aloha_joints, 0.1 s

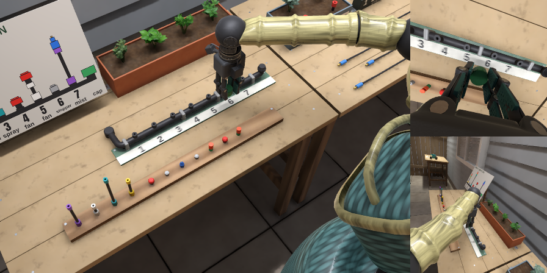R joints 99 37 80 97 97 85 -128, 776 -111 102, 0 1 -100, 13 -99 -1, 32. Torso joints 566. Camera -13 351 1159, 51 -25 -82, -44 -90 0
[1.721, 0.647, 1.404, 1.700, 1.687, 1.478, -2.231, 0.28, 0.566]

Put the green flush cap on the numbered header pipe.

[1.737, 0.697, 1.403, 1.664, 1.695, 1.501, -2.317, 0.00, 0.567]
